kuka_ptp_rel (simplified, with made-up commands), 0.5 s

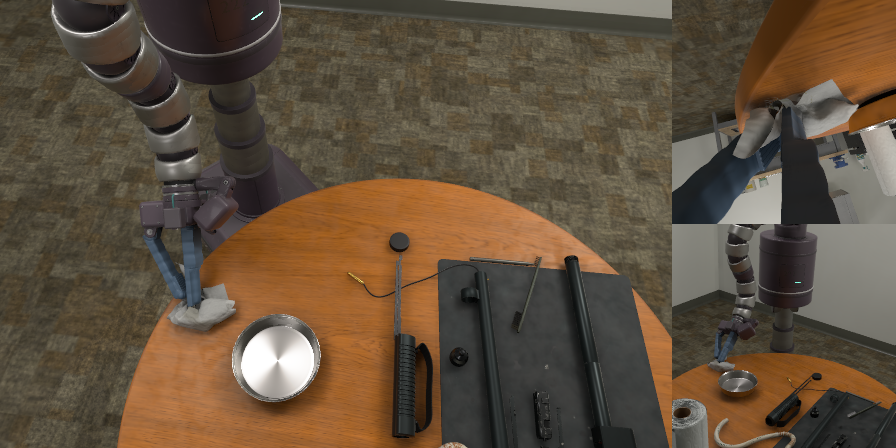R joints 35 33 11 27 -22 -26 2, 471 -372 21, 67 -44 -59, 62 77 13, 2. Torso joints 378. Camera 908 -386 873, -40 33 -86, 62 78 1

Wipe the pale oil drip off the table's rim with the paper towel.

PTP_REL {A1 -2.53, A2 -0.01, A3 -1.17, A4 -0.81, A5 1.82, A6 0.80, A7 1.65}
GRIP(0.1)
